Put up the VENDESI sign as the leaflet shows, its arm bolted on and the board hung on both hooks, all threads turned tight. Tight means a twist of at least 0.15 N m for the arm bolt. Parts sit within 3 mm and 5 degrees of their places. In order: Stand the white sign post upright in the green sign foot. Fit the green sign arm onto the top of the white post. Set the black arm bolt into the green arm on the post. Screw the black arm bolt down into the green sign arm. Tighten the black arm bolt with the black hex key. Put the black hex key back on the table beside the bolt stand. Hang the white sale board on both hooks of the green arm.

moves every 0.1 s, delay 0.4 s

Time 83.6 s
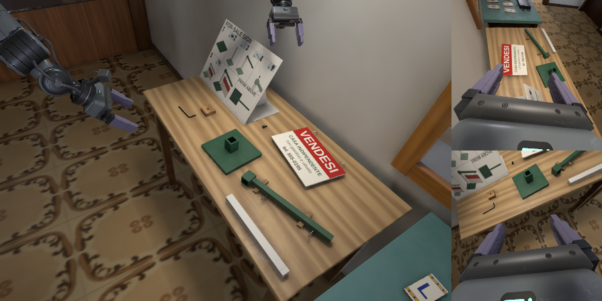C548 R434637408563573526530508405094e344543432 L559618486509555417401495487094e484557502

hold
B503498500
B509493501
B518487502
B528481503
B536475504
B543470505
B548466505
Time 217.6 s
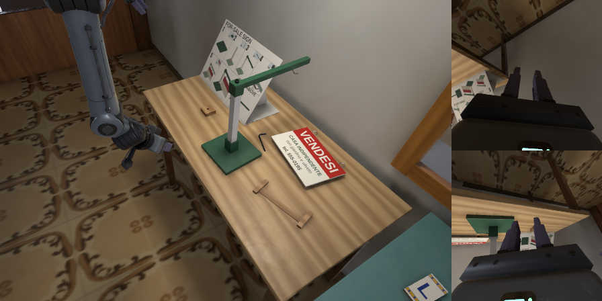C548 R452672411523580555410496544030e438539379 L405639611547586519510473596028e300550608

R497503498492493501500
R499501498496496500500
R499500499499499500500
R499500500
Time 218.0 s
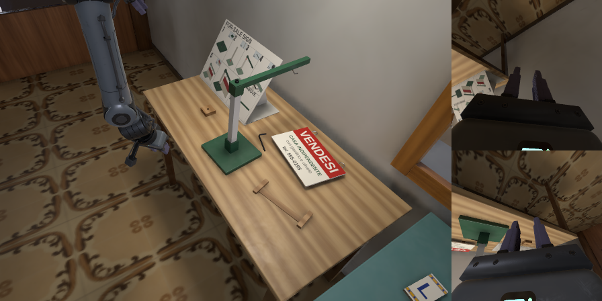C548 R450675410513590541403502526030e443536380 L405639611547586519510473596028e300550608

hold
hold
B504497501
B512491502
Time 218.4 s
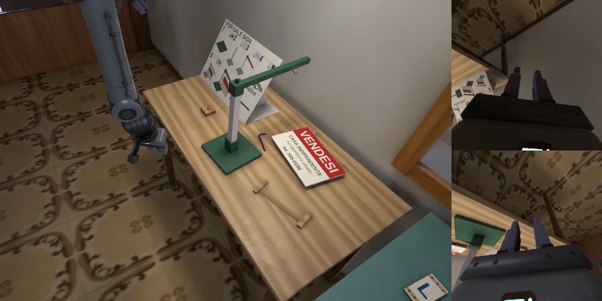C548 R449676409509593535402503519030e445535380 L405639611547586519510473596028e300550608

B521485504
B529479505
B537474507
B543470508
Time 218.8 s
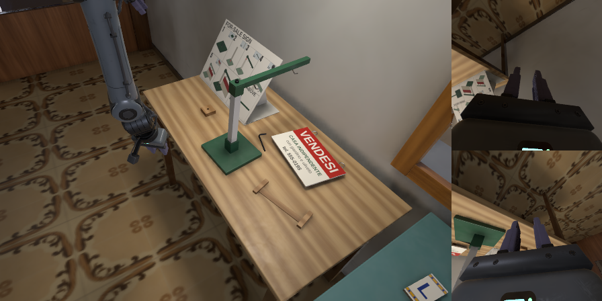C548 R450676409509593535402502519030e445535380 L406639611547586519510473596028e300550608

B547467509
B551465509
B553463510
B554462510
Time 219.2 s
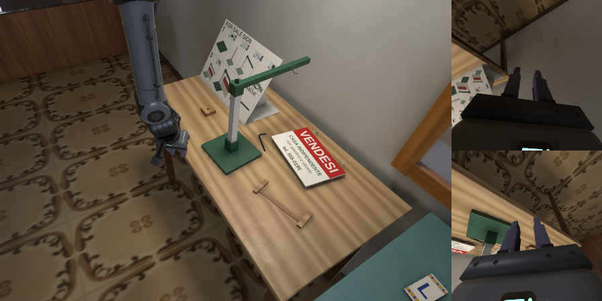C548 R469676408509593535402503517030e462535378 L421639609546586520508473596028e313550604

B554462510
B552463510
B549465509
B544469508
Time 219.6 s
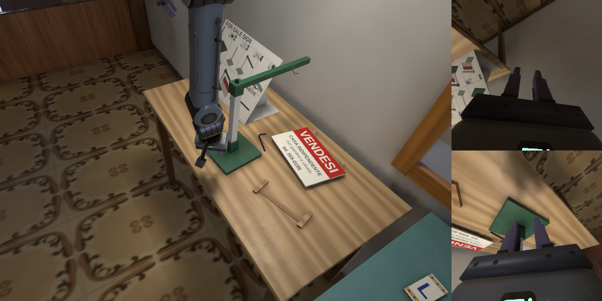C548 R500676406508593535401503514030e492535377 L446639606546586521505473596028e337550599

B538473507
B532477506
B525483505
B516489503
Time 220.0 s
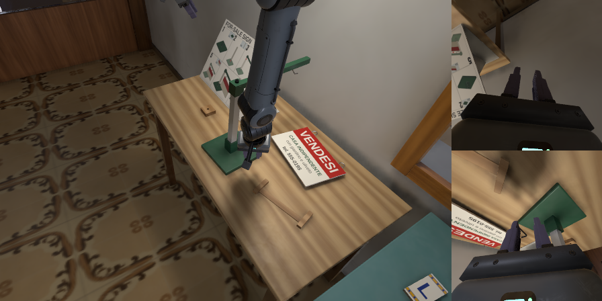C548 R530676405507593536401503512030e524535376 L471639603545586523503473596028e363550593

B507495501
hold
hold
hold
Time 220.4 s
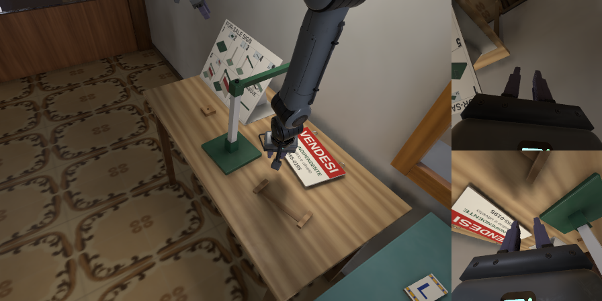C548 R548675406506593536401503510030e545535376 L485639602545586523501473596028e379550590

hold
hold
hold
R498501507499497500500
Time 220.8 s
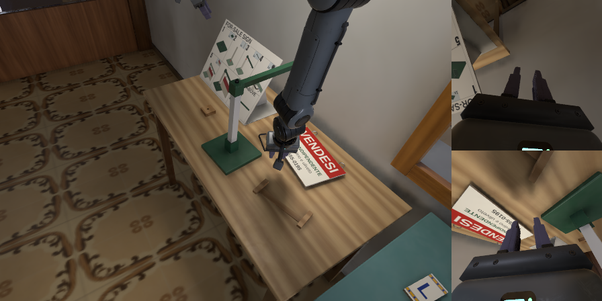C548 R548676406506593536401503510030e547535376 L485639602545586524501473596028e381550589

R495503516498494499500
R492509529497492499500
R490515538495490500500
R491514544495489501500
R492510544495489501500
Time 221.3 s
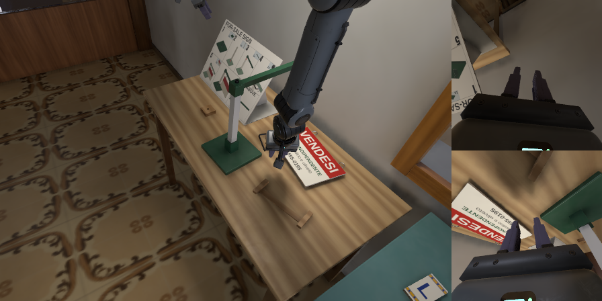C548 R548676408505594535400503507030e547535376 L486639602545586523501473596028e381550589

R495508534496491501500
R496508523497493502500
R498505511498496502500
hold
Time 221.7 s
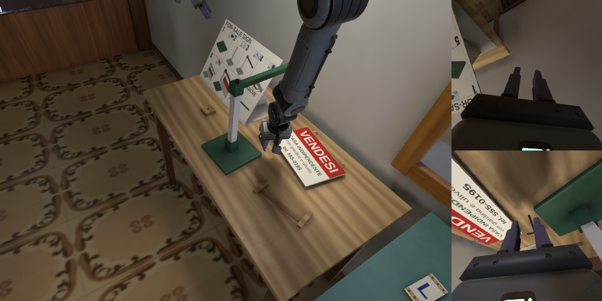C548 R544681425500596529400503491030e546542378 L486639602545586524501473596028e381550589

hold
hold
R500500500
hold
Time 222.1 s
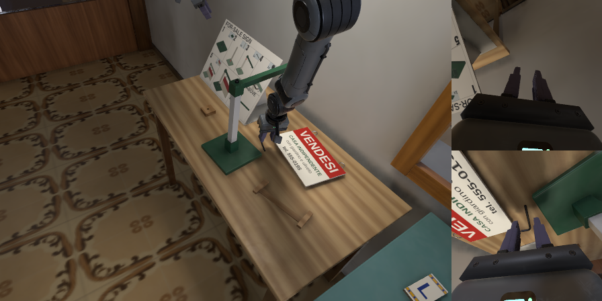C548 R543684434495597525402500483030e546549381 L486639602545586524501473596028e381550589

R499505502
R499515504
R498522507501500500500
R498525508
R499521506
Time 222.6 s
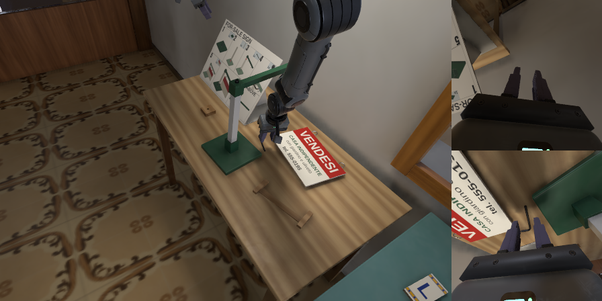C548 R543684433495597525402500483030e546549381 L486639602545586523501473596028e381550589

R499515504
R499509502
R500505502
R501503501
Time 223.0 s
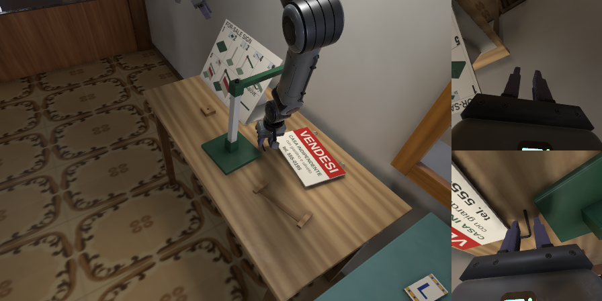C548 R543694436495596526402500483030e542557385 L486639602545586524501473596028e381550589

R500503501
hold
R500502500
hold
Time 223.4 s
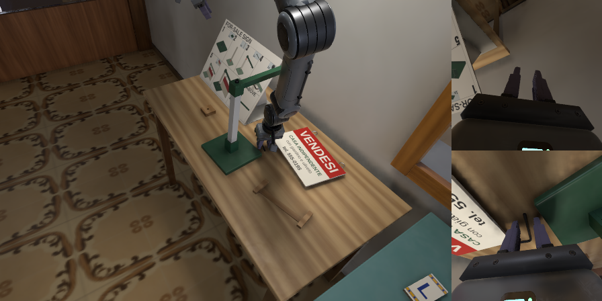C548 R543698437495596526402500483030e541561387 L486639602545586524501473596028e381550589

hold
hold
R500500500500500500470
hold
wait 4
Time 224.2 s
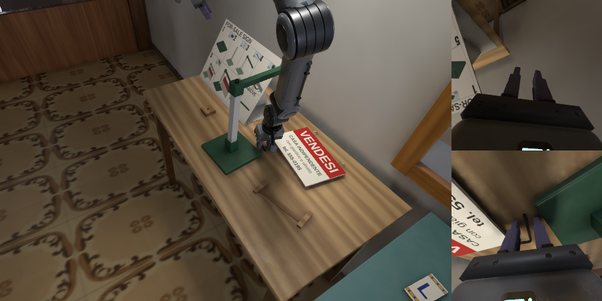C548 R543698438495596526402500483030e540562388 L486639602545586524501473596028e381550589

hold
hold
hold
hold
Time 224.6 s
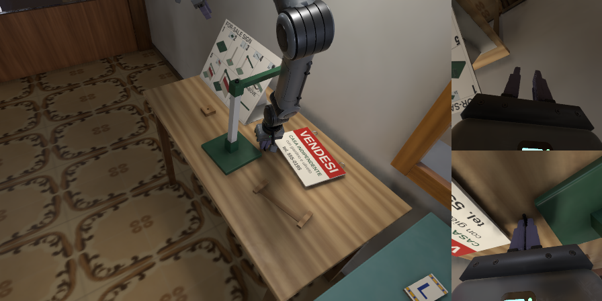C548 R543698438495596526402500483006e540562388 L486639602545586524501473596028e381550589

R500490500 L501498497498503500497
R500479499 L501495492495506500497
R499468497503499504500 L502494482491509500500
R496462493505498509500 L503495472488512500500
R493461482507498512500 L504496464486512499500
R490463472509498514500 L503497458485512498500
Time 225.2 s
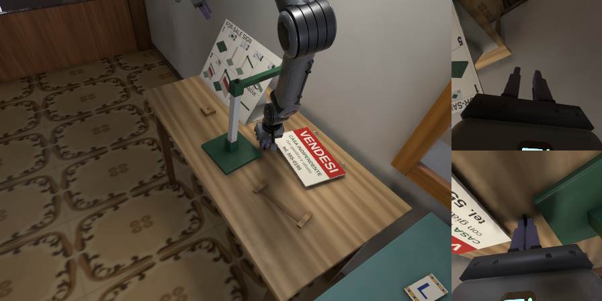C548 R542695437495596526402500483006e541561387 L486639601545587520504475597028e381549590

R486468464510498514500 L502499453485512497500
R485472461510499512500 L502500451486511496500
R482475459509500511500 L502500450486511494500
R480477458509501511500 L501500449485511493500
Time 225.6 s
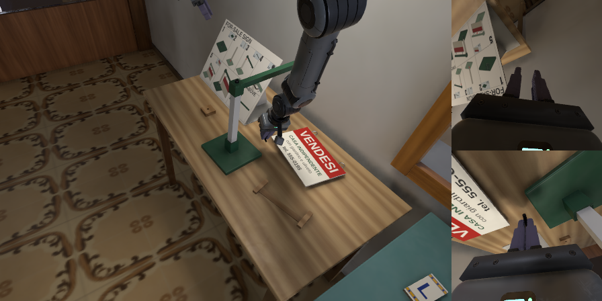C548 R540679432482592534403489480006e547547381 L487637588547588496520493598025e383544599

R477479460510502510500 L500501449485510493500
R474479462510502509500 L500502449486509493500
R468480466511502509500 L499502448486509492500
R464482471513504509500 L498502448486509491500
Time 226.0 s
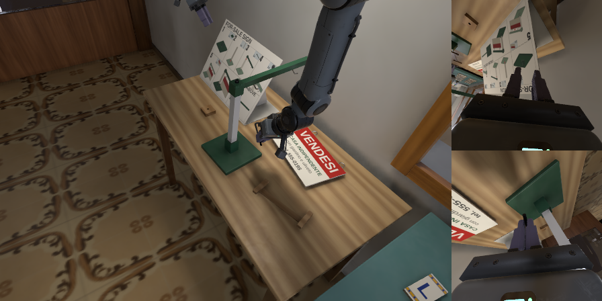C548 R532667415466582547406475476006e551533377 L487636566550581469537512592025e385546599

R458484482514505509500 L497502449486510491500
R454485494515506508500 L496502450487509491500
R455488511515506506500 L496502452487509491500
R456491523514506505500 L494502452487509490500
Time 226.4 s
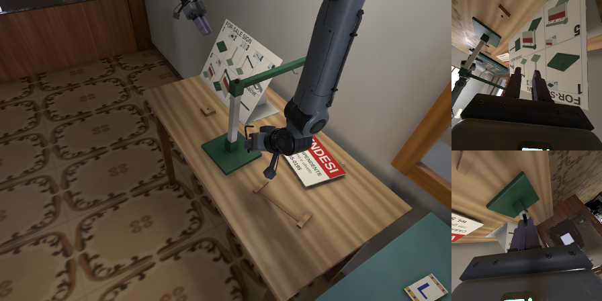C548 R519658399458568560409467474006e550530376 L486637543552566446552527581025e385553594

R460493533513506503500 L494502454487509490500
R464495537513506502500 L493502454487509490500
R469496541512506501500 L493502455487508489500
R472497543511506500500 L492502457487508489500
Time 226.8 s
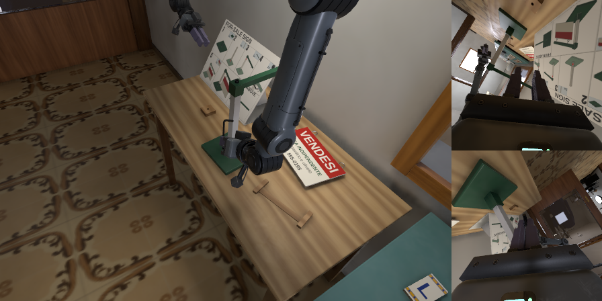C548 R500652400458548577411463474006e540537374 L483638521550546427566534567025e388562587

R475498544511506499500 L491502458488509489500
R477498546512505499500 L491502460489509489500
R478498547512505499500 L490502462489509489500
R480498547512506498500 L490502463488509489500
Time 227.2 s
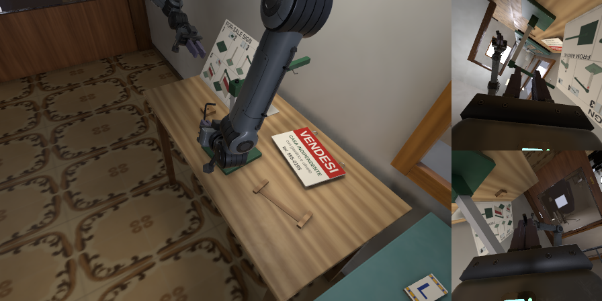C548 R485650418465531588409467476006e530545374 L479639501545521413579535550025e394572580

R483497547513507497500 L490502464489510488500
R486497545513507496500 L491502467490509488500
R490498534511505496500 L493500476492507491500
R495498521508504497500 L495499483494506494500
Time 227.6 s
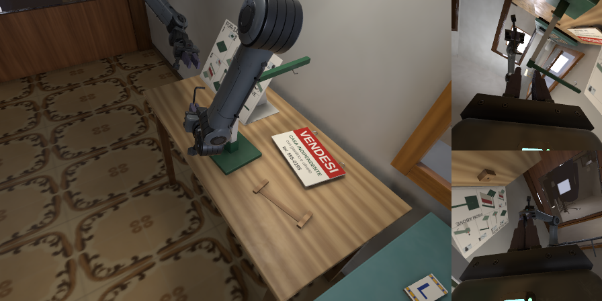C548 R476649438474515595406473478006e520554377 L474640484535498406590528533025e405582574

R498499509505502498500 L497500491497504497500
hold
R500500500 L500500500
hold
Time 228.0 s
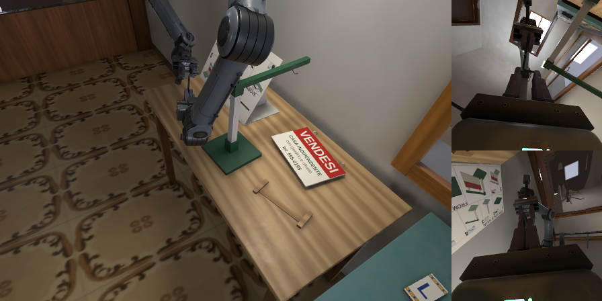C548 R471648456483499599403483483006e511564383 L470640471522479405597518518025e422591569

L501499498
L503497489500500499500
L504496479
L505496477
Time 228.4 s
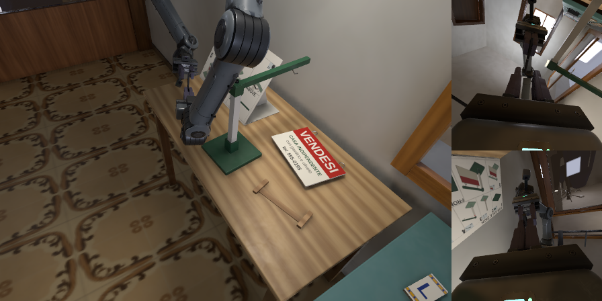C548 R471647457484497599403484484006e509566385 L470640470519477405597517516025e427592568

L505496480
L503497487
R500500500 L502498492501499499500
hold
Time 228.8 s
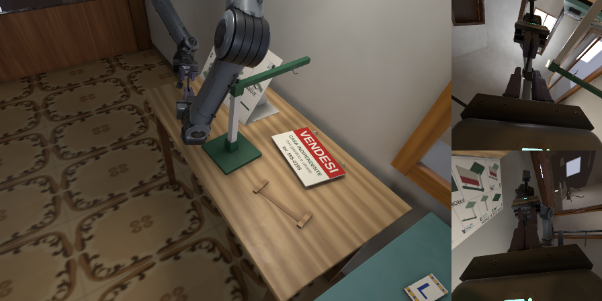C548 R471647457484497599403484484006e509566385 L471639464519477405597516516025e427593565

L500500499500500500500
hold
L500500500500500500475
hold
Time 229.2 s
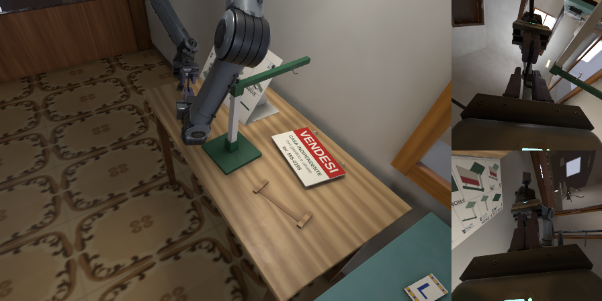C548 R471647457484497599403484484006e509566385 L472638458520477405598515517025e427593561

hold
hold
hold
hold
hold
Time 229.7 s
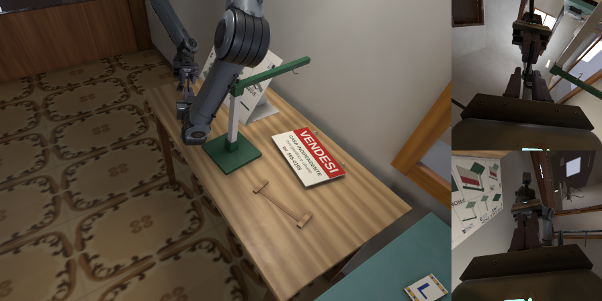C548 R471647457484497599403484484006e509566385 L472638458520477405598515516024e427593561

hold
R500500500500500500522
hold
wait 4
R501500494 L499501501501500501500
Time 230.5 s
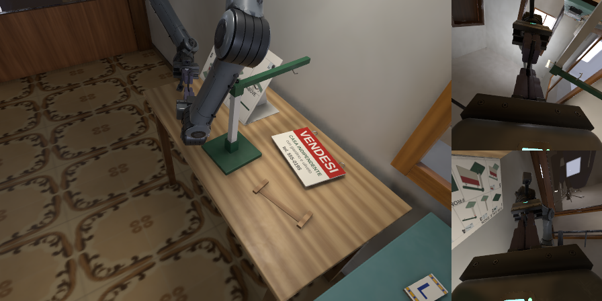C548 R471647457484497599403484484006e509566385 L472638458519477405597515516006e427593561

R503500484 L499502503505500502500
R507502471499501501518 L499505505510499503500
R511505458498502501500 L499509505514498505500
R516510452496503502500 L499511505517498506500
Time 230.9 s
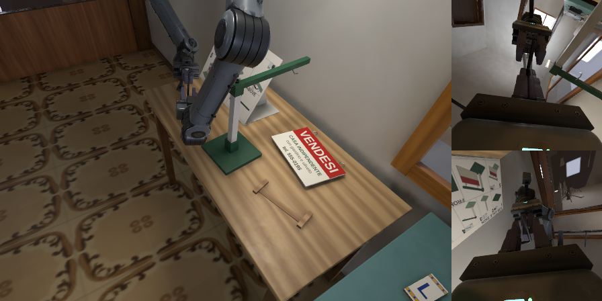C548 R471647457484497599403484484028e509566385 L472638458520477405598515516006e427593561

R521515453493505504500 L500512505518498506500
R528519458491506506500 L501513505518497506500
R534521462489508506500 L500514505518497506500
R539522467487509507500 L499514504518498507500e480490495
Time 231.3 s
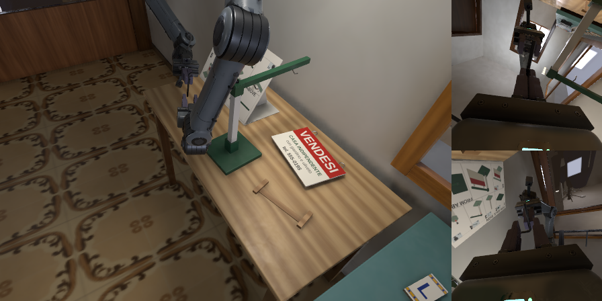C548 R473649445485498599402483485028e508564383 L472640460521492403597517520006e419591563

R543521472486510508500 L499515504518498507500
R547520477486510508500 L499516504518498506500
R548518481486510508500 L499517506518498506500
R549516486486509508500 L498517506518498507500
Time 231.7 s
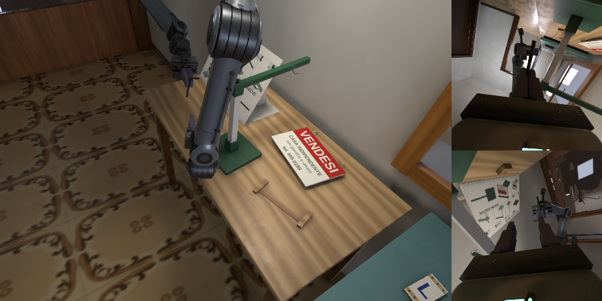C548 R485656425494510599403474497046e504563383 L472646462524521405594518528006e408586565

R550514488485509508500 L497518506518498507500
R552512490485509508500 L497518506518498506500
R552510493485509509500 L497519508518498506500
R553509496486510509500 L496521510518498507500
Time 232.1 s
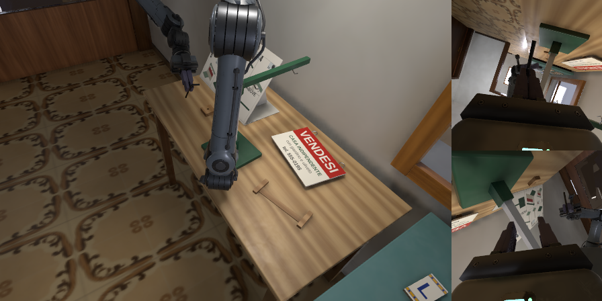C548 R504665414506530595409463517046e506560381 L471653464524548415592518536006e402582562

R554508497486510508500e518485493 L496521511518498507500
R554506498485509508500e522485494 L495522511518498507500
R554505500485508508500 L494522511518498507500
R554504502485508508500 L494523513518498507500
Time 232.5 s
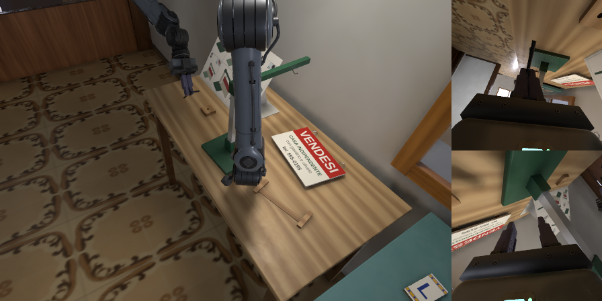C548 R526671408512551585418457538046e510553376 L470661468521571433589515543006e399581557

R554503503485509507500 L493524515518498507500
R554502504485508507500 L493525516518498507500
R554502505486508507500 L493526517518498507500
R554501505485508507500 L493529517518497507500
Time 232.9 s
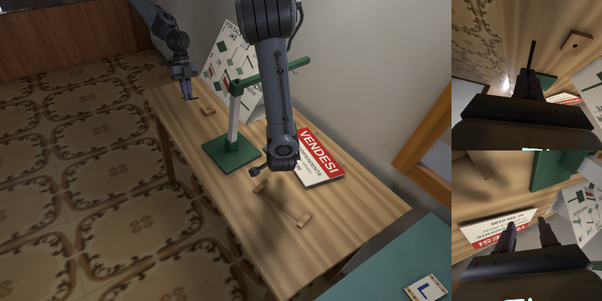C548 R550674407515570570431457558046e519547373 L468671472515588455586511549006e400581552

R552501506485508507500 L493532517517497507500
R552502507484507506500 L495531513513499505500
R551504507484507506500 L498528507
R549506507483507505500 L499520502
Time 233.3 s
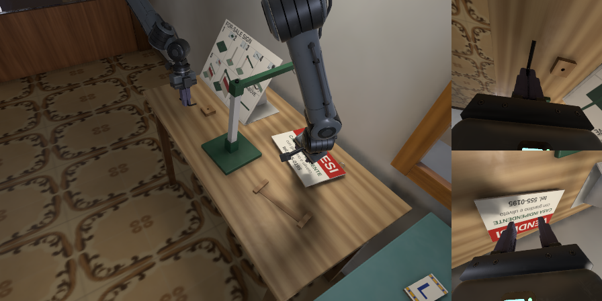C548 R574675408513585551444464575046e531546374 L465682479506598481584505554006e408586547

R544509507482507504500 L499511500500499500500
R534512507484506502500 L499505500
R521514505488504500500 L500503499
R509512501492501499500 L500501499500500500516
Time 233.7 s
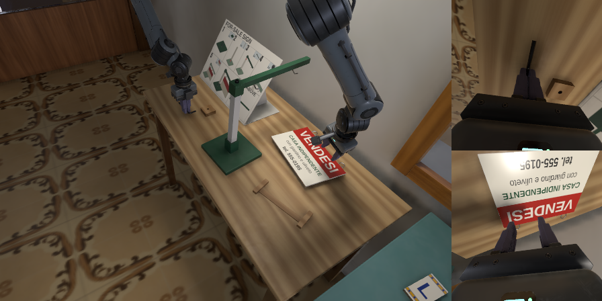C548 R597676409509595528457478588046e544551382 L463696485500600500583500556006e418589539

R503506500496500499500
L500500499
hold
hold
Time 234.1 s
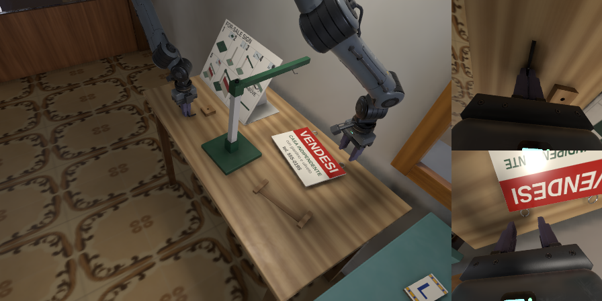C548 R612680411506600506466497594046e554561395 L463699485500600500582500557006e420589538

hold
L500495500
L500486500
L497474503497501499500
L493464508493500495500
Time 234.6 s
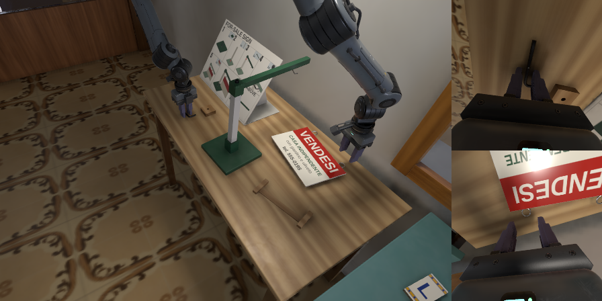C548 R613682411506600502466500594046e555562397 L463699485500600500582500557022e420589538

R499500501 L488459513490500492500
L486458515488500490500
L488458515487500489500
L488457516486499488500
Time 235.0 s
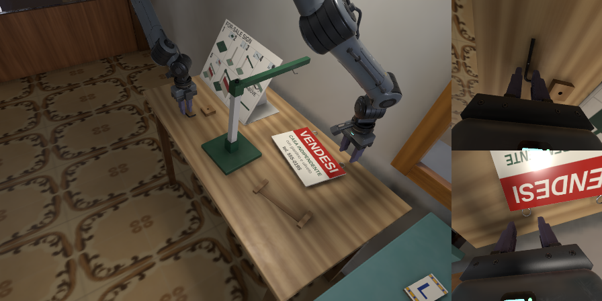C548 R613682411506600502466500594046e555562397 L463693485501600498583500556022e416589541

L489462514487499489500
L491470511490500492500
L495481506494500495500
L498492502497500498500
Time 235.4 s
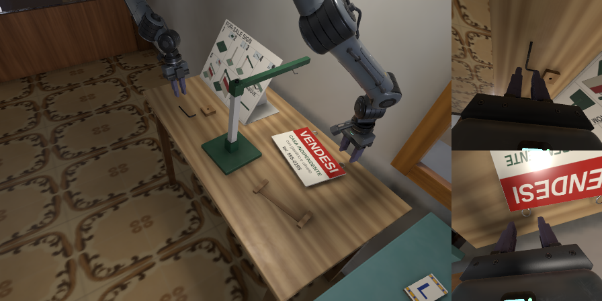C548 R613682411506600502466500594046e555562397 L458674491514597481583499556022e399580560

hold
hold
hold
hold
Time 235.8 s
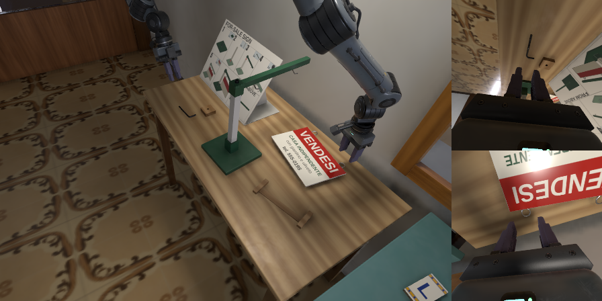C548 R613682411506600502466500594046e555562397 L454661496525591467582498557022e390570576

hold
L500501501
hold
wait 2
R501510500
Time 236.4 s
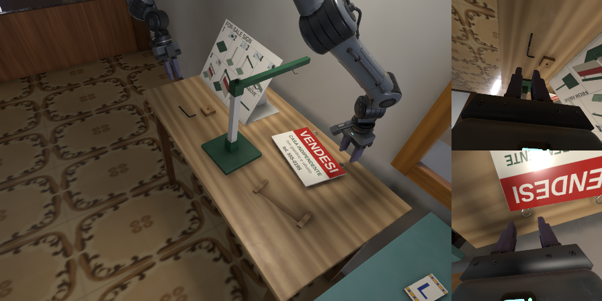C548 R613682411506600502466500594046e555562397 L454661496525590466582499557022e390569577

R502521501
R502526502
R502525501
R501520500
R501515501500501500460
